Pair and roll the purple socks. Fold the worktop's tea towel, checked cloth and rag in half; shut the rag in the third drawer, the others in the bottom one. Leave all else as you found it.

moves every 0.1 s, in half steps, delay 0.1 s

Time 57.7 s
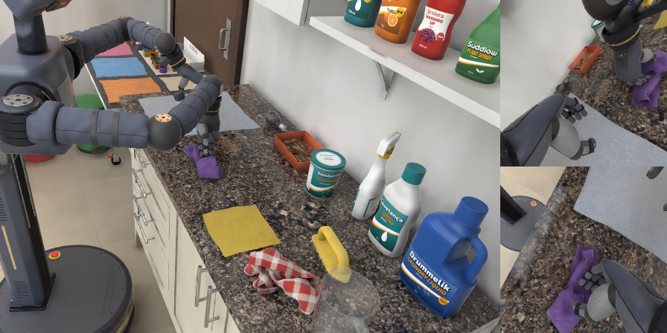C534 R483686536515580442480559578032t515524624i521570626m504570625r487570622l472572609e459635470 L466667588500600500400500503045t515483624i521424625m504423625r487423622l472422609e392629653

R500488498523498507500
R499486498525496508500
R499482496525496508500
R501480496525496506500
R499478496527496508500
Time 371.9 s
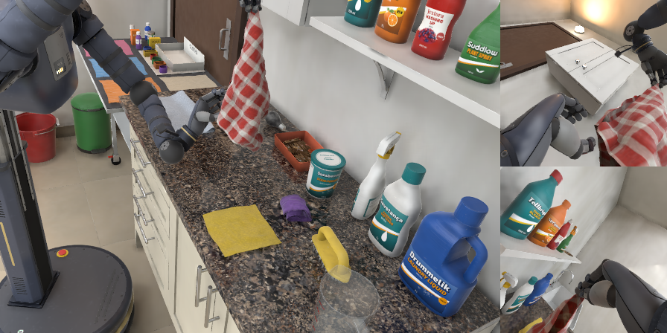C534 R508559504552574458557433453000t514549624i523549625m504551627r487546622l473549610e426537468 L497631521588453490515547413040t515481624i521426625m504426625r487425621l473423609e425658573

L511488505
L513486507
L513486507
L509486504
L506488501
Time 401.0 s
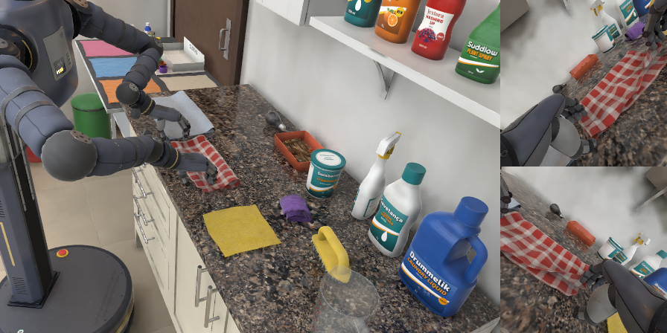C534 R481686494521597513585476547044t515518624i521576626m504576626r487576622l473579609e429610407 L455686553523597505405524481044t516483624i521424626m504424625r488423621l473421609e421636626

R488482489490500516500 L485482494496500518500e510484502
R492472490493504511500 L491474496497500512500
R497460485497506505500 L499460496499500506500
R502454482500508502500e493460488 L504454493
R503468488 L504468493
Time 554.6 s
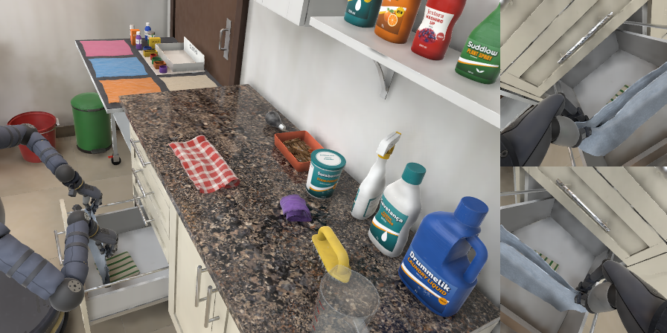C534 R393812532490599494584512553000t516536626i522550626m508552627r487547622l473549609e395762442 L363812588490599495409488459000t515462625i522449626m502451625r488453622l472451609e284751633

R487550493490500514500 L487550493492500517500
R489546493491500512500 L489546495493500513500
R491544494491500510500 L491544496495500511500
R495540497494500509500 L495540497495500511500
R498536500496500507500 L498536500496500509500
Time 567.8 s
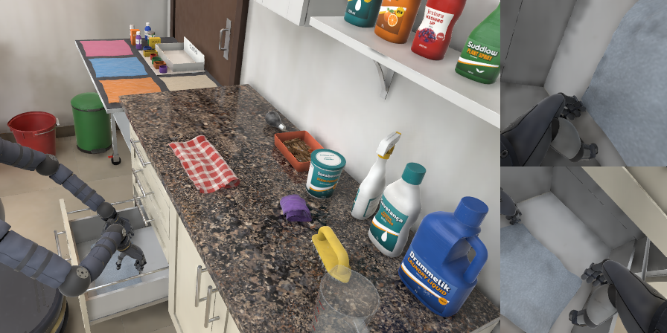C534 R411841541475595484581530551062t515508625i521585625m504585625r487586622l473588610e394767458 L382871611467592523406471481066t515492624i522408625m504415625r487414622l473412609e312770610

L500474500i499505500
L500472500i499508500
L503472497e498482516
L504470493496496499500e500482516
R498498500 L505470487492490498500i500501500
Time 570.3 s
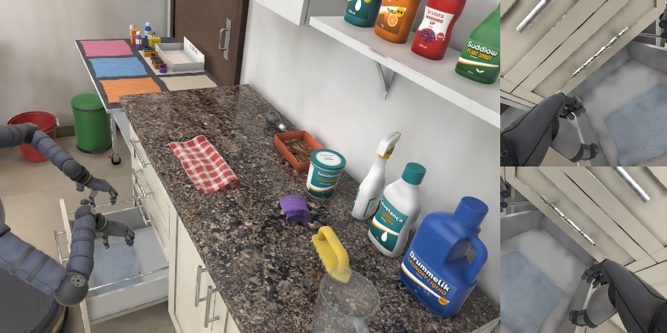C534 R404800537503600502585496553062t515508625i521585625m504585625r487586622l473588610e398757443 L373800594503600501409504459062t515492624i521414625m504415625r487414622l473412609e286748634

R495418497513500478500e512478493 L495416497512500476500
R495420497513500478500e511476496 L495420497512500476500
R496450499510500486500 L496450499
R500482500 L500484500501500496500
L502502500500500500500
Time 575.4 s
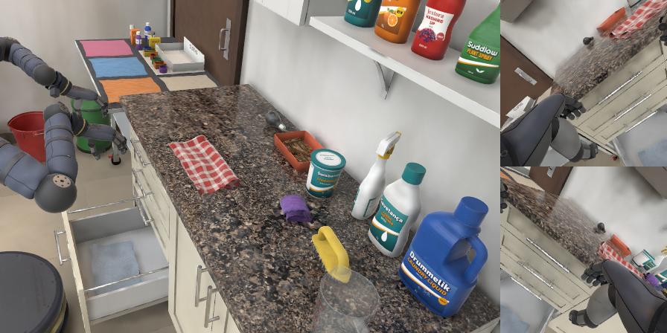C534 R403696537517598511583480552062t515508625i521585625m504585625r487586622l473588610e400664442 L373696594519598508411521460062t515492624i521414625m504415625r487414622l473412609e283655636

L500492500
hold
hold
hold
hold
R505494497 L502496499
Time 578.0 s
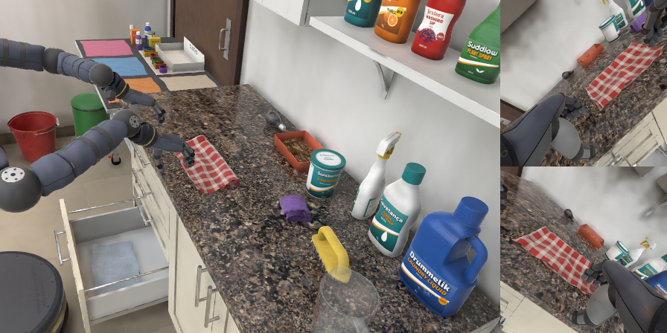C534 R464678501515598509585482550062t515508625i521585625m504585625r487586622l473588610e396642414 L434678557517598505406518472062t515492624i521414625m504415625r487414622l473412609e342649601

R540498481 L541498475
L514498491
R498498501498502500500
hold
L498500501
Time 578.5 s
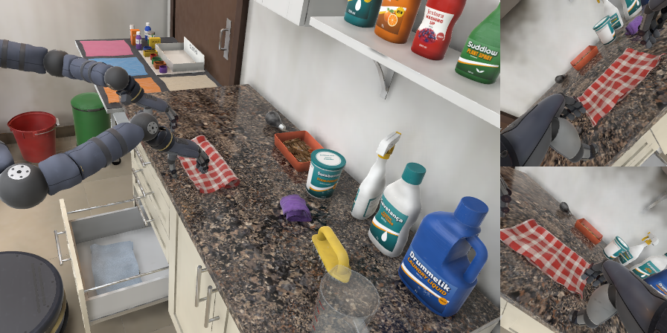C534 R473678496512599507585486550062t515508625i521585625m504585625r487586622l473588610e397641417 L444678551514599504405514472062t515492624i521414625m504415625r487414622l473412609e349646590

hold
hold
R500500500
R500500500
hold
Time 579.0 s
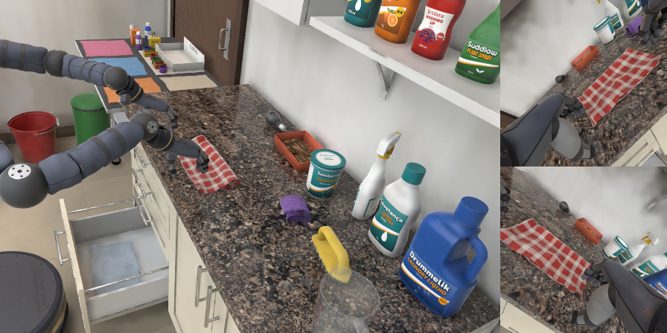C534 R473678496512599507586487550062t515508625i521585625m504585625r487586622l473588610e397641417 L443678551514599504405514472062t515492624i521414625m504415625r487414622l473412609e349646590

hold
R515512499496500507500 L517512496498500510500e513478480
R527524498493500513500 L530524493494500515500e525462463
R531528499490500514500 L534528494494500517500e523468454
R527528498491500512500 L530528495496500516500e517474453
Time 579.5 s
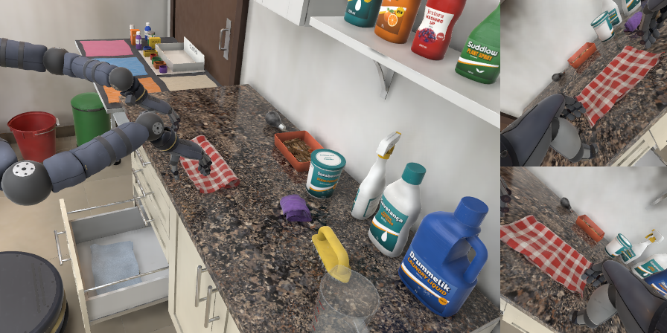C534 R475681496507600504586492550062t515508625i521585625m504585625r487586622l473588610e399642421 L446681550508600502404508472062t515492624i521414625m504415625r487414622l473412609e351642586

R520524501493500511500 L521524497497500512500e516478457
R514522501496500507500 L515520499498500508500e508488467
R507520504497500505500 L510520502e505496479
R505522503 L505522503500500502500e503502486
R504520501 L503520503498500501500e502504492
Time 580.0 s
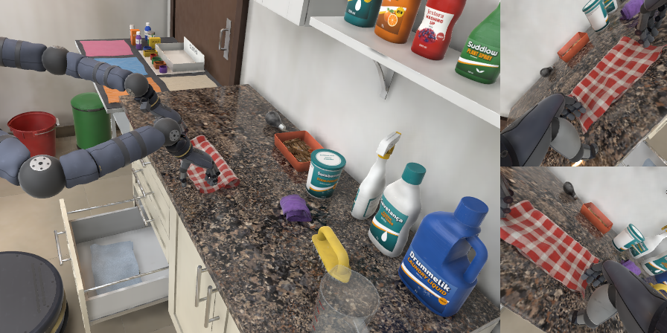C534 R480688496497600498586503551062t515508625i521585625m504585625r487586622l473588610e403644429 L452688549498600500404498472062t515492624i521414625m504415625r487414622l473412609e355638576

R501516502 L502516500
R500512502500500500500 L500512500
R500512500 L500512500
R500510500 L500510500
R500508500 L500508500
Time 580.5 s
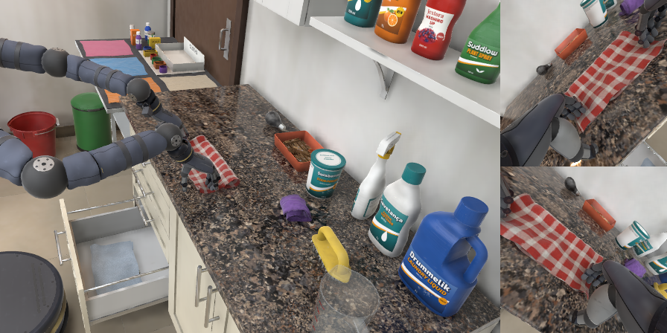C534 R481692496497600498586503551062t515508625i521585625m504585625r487586622l473588610e403645430 L452692550497600499404497472062t515492624i521414625m504415625r487414622l473412609e355639575

hold
hold
hold
hold
R491500494 L491500496
R480500489e493492478 L481500492
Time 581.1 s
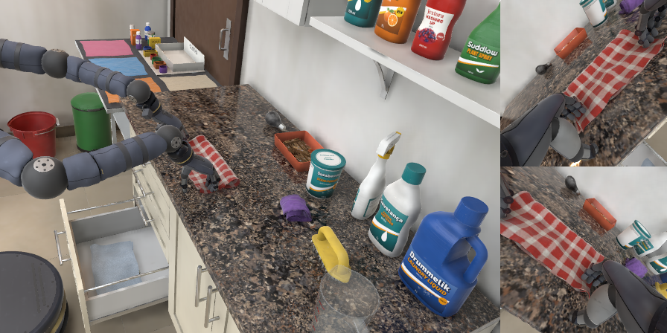C534 R481693496497600498586503551062t515508625i521585625m504585625r487586622l473588610e403645429 L452693549497600499404497472062t515492624i521414625m504415625r487414622l473412609e355640575

R476500488 L478500489
R476498488 L476500488
R478500489 L478500489
R478500489 L478500489
R478500489 L478500489
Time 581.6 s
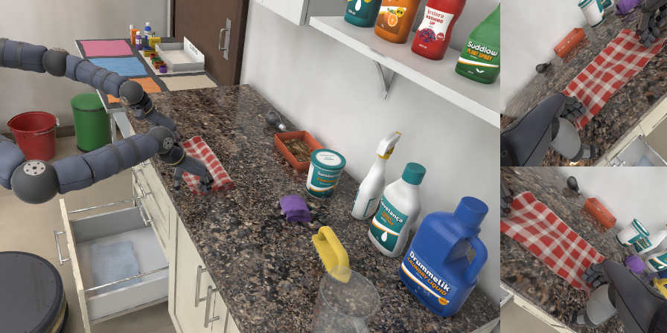C534 R475693493498600498586503551062t515508625i521585625m504586625r487586622l473588610e400644423 L447693547497600499404497472062t515492624i521414625m504415625r487414622l473412609e353641580

R478500489 L480500489
L487500493
R497500497 L494500499
hold
hold
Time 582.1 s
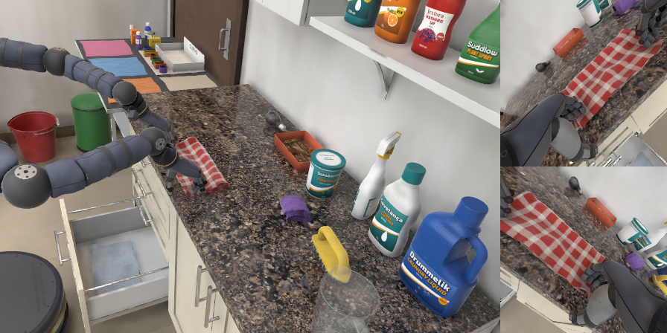C534 R471693491497600498586503551062t515508625i521585625m504586625r487586622l473588610e398644419 L443693545497600499404497472062t515492624i521414625m504415625r487414622l473412609e352642583

R489502495503500495500 L491502496503500495500
R480506489507500487500 L480504489505500487500
R473510483511500478500 L475508486507500477500
R473512483517500473500 L472512487509500469500
R473514485517500471500m500499500 L472516487510500465500e482520533
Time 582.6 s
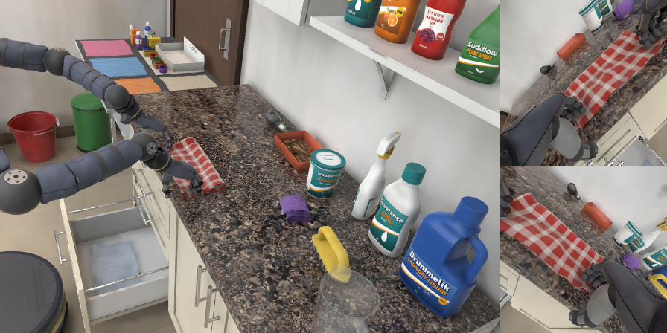C534 R468694489509599505586490550063t515508625i521585625m504586625r487586622l473588610e391644410 L439694543510599503404510472062t515492624i521414625m504414625r487414622l473412609e349645589

R475514486518500469500 L474516488510500465500
R474514488519500470500 L476514488510500467500
R475514486519500470500 L476514488510500467500
R476516488518500469500 L477514486510500465500
R478516491518500469500 L478516489510500465500
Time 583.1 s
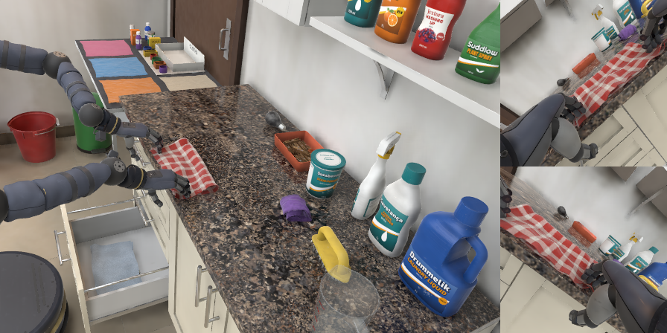C534 R463697486534592519579461546062t515508625i521585625m504586625r487586622l473588610e383645400 L434697540538592511412539474062t515492624i521414625m504414625r487414622l473412609e346650593

R479514491519500470500 L480514489510500467500e491528496
R482512490517500471500e460544485 L482514490509500469500e492524492
R488508491510500482500 L488508491505500479500
hold
hold
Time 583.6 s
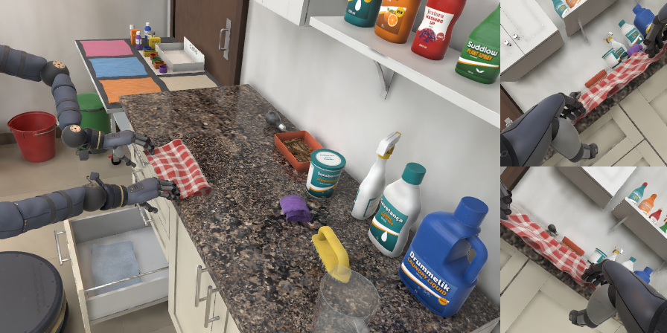C534 R458700484555577532566436539063t515508625i521585625m504586625r487586622l473588610e373653396 L430700537562576518427565478062t515492624i521414625m504414625r487414622l473412609e344658592

L501502502
hold
R500500500
R501500502503500497500t500504500i500495500m500495500r500495500l500497500 L502500500502500499500t500495500i500506500m500505500r500505500l500506500
R503500503504500493500 L503500503504500493500
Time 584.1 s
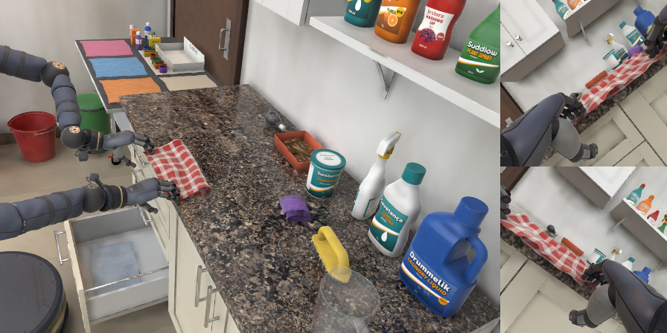C534 R458700484555577532566436539062t515508625i521585625m504585625r487586622l473588610e373654396 L430700538562576518427565478062t515492624i521414625m504414625r487414622l473412609e344658592

R503502503507500489500i500495500m500495500r500495500l500497500 L505500503503500488500t500495500m500505500r500505500l500505500
R503502503507500487500t500504500i500495500m500495500r500495500l499497499 L506502501503500486500t500495500i500505500m500505500r500505500l500505500
R503502503507500487500t500504500i500495500m500495500r500495500 L506500501503500486500i500505500m500505500r500505500l500505500
R505500503507500489500i500495500m500495500r500495500l500497500 L504500501505500487500t500496500i500505500m500505500r500505500l500505500
R505500503507500489500t500504500i500495500m500495500r500495500l500495500 L506500501505500487500t500496500i500505500m500505500r500505500l500505500
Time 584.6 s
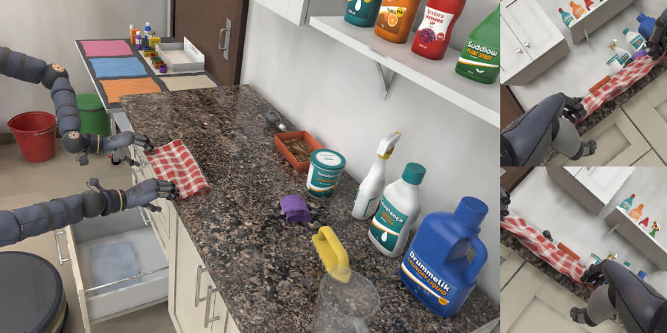C534 R459700485563569537559427535049t515514625i521578625m504578625r487577622l472582609e369662397 L432699538570568520434573481047t515484624i521422625m504422625r487423622l473422609e343660590

R505500503507500487500t500504500i500495500m500495500r500495500l500494500 L506500501503500486500t500496500i500505500m500505500r500505500l500505500
R503500503507500489500t500504500i500495500m500495500r500495500 L504500501503500488500t500496500i500504500m500505500r500505500l500505500
R503498503t500505500i500495500m500495500r500495500l500495500 L504498501t500496500i500505500m500505500r500505500l500505500
R503496503t500505500i500494500m500495500r500495500l500494500 L503496503t500496500m500505500r500505500l500505500
R503496503t500505500i500494500m500494500r500495500 L505494503t500496500i500505500m500505500r500506500l500505500
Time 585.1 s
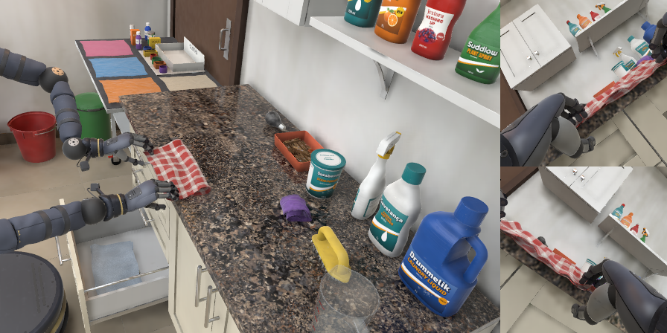C534 R461699486568562540553421531036t515520625i521571626m504571626r487570622l472575609e367667399 L433699538576561522441579483035t515479624i521429625m504428625r487430622l472430609e343662589

R503496503t500506500i500494500m500494500r500495500l500495500 L503494503t500496500i500505500m500505500r500506500l500505500e504490501
R503496503t500505500i500494500m500494500r500495500l500495500 L504494501t500496500i500505500m500505500r500506500l500505500
R503496503t500506500i500493500m500494500r500495500l500495500 L504496501t500496500i500505500m500506500r500506500l500505500
R503496503t500506500i500493500m500494500r500495500l500495500 L504496501t500496500i500505500m500506500r500506500l500505500
R503496503t500506499i500493499m500494499r500495500l500495500 L503496503t500495500i500505500m500506500r500506500l500505500
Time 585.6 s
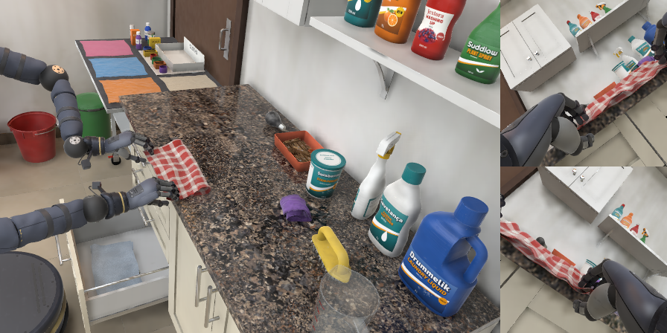C534 R462697486568562540553421531021t515528625i521563626m504564626r487562622l472566609e368667399 L434697539576561522441579483023t515473624i521436625m504436626r487439622l472437609e344660589

R503496503t500506499i500492499m500493499r500495500l500495500 L505496503t500495500i500505500m500506499r500506500l500505500
R504496501t500505499i500492499m500494499r500495500l500495500 L506494501t499495500i500505500m500506499r500506500l500505500
R502494500t500504500m500494499r500495500l501495500 L504492501t499495500i500505500m500506500r500506500l500505500
R502492500i500493499m500494499r500495500l501495500 L502490500t500495500i500506500m500505500r500506500l500505500
R501490502t500503500i500493499m500495500r500495500l500495500 L502490500t500495500i500506500m500505500r500506499l501505500
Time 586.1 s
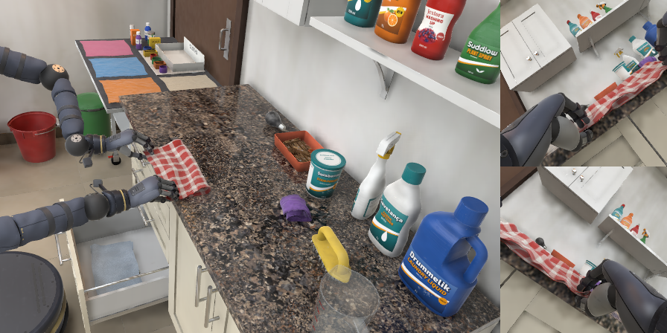C534 R462696487568562540553421531007t515535624i521556626m504557625r487555622l472559609e368666399 L435696539576561522441579483009t515467624i521442626m504443625r487447622l472444609e344659590

R501488502t500504500i500494499m500495500r500494500l500495500 L502490500t500495500i500506500m500506500l501505500
R500490500t500505500i500494499m500495500r500494500l500495500 L500490500t500495500i500506499m500506500
R500492498t500501500m500494500l500495500 L498492500t500494499i500507498m500506499
R500494498t500506498m500498499l500496500 L498494500t501489497i500508498m501504498l500501500
R498494500t500512496i499493497m500497498l500497500 L498494500t501487496i499508497m501505497
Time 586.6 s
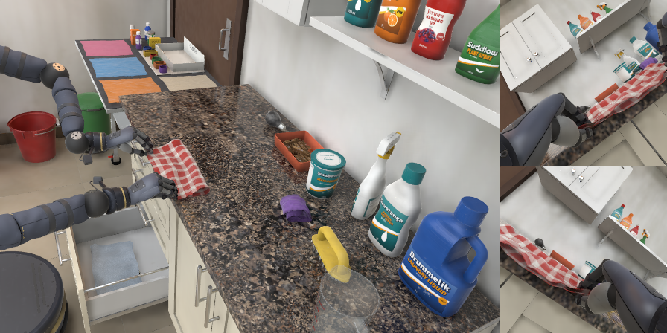C534 R463694487568562540553421531000t515535625i521551626m504550626r487547622l472551609e369664399 L435693539576561522441579483000t515464625i521448626m503449627r487453621l473451609e344658590

R498494500t501514496i499493497m500497498 L498494500t501486496i499509497
R498492500t501514496i499492497 L498494500t501484495i499509497
R498492500t501515496i499491497m501496498 L498494500t501483494m500506497
Rt501516495 L498494500t501482494i499510496
Rt501517494i499489496m501495497 Lt502481494
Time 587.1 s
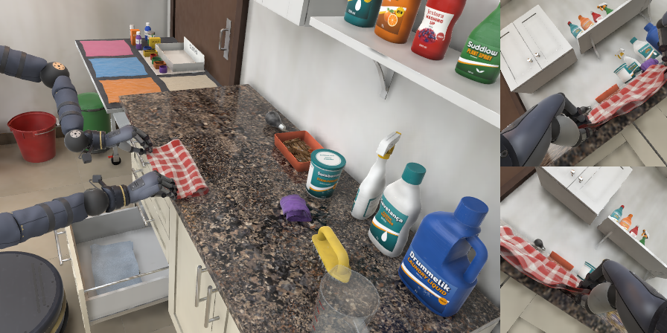C534 R462692487568562540553421531000t515537625i521551626m504550626r487547622l472549609e369663398 L435692539576561522441579483000t515463625i522449626m504449627r487453621l472451609e344658591

Rt502518493 Lt502480493i498511496m501507497
Rt502519493i498488495m500494497 Lt502479492i498512495m501507496
Rt502520492 Lt502479492i498514495
Rt502521492i498487495 Lt502477491i499514494m501508496
Rt503522491m501493497 Lt503476491i500515494
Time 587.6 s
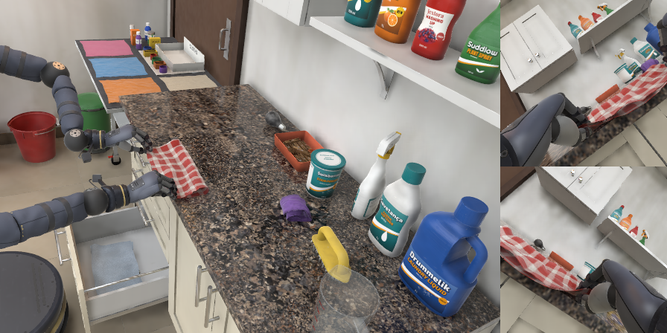C534 R462692487568562540553421531000t514538625i521551626m503550625r487547622l472549609e369663398 L435692539576561522441579483000t514462625i520448626m503449626r487453621l472451609e344658591

R498492500t503522491i498485494 L499494498500502502500t503475490i500516494
R496478501497500503500t503523490 L495480497499502504500t503474489e504482509
R494466501496500507500t503525490i497486494 L492468498499500506500t502473488i497516493m501509495e506474512
R490462500496500507500t504526489i500484493m501492496 L490464498498498508500t503472488i497517493m501510495
R488464499496500507500i499484493 L488464497496500509500t503470487i496517492m501511495
